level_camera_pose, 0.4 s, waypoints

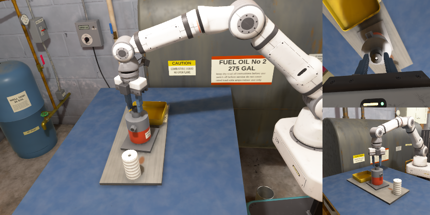R -144 507 785, 0 100 0, 84 0 -54, 36. Camera 679, -5 55 83, 100 9 0
R464627446500600500584500446036

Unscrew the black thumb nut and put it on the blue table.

R464627446500600500584500446002
